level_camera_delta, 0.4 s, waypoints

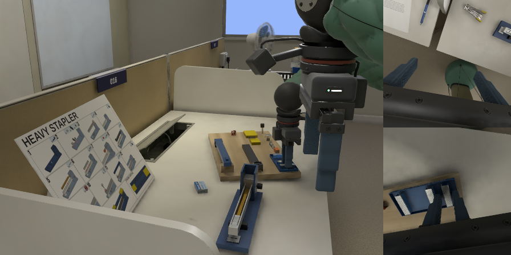R 297 451 1080, 4 100 -1, 5 -1 -100, 22. L 165 190 455, 0 100 0, 16 0 99, 110. Camera 500, 0 30 95, 100 0 0

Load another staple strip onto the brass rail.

R500500500500500501486 L500500500
